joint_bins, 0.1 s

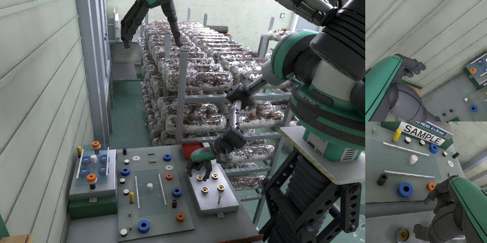R joints 21 41 -63 120 0 -97 97, 352 -145 94, 0 1 -100, 83 -56 0, 24, tips 15 21 124, 15 76 126, 6 44 74, -10 40 66, -21 39 59. L joints 119 5 -82 61 -101 93 -125, 533 -51 604, 0 0 -100, -100 0 0, 96, tips 15 12 123, 21 -106 124, 4 -106 125, -13 -107 122, -28 -104 102. Torso joints 448. Base. Camera 604 525 720, -22 -85 -48, -97 22 6

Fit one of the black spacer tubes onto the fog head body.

132 127 128 123 131 138 119 63 128 128 128 128 128 128 128 128 128 128 128 128 128 128 128 128 128 128 128 128 128 128 255 128 128 128 128 128 128 128 128 128 128 128 128 128 128 128 128 128 128 128
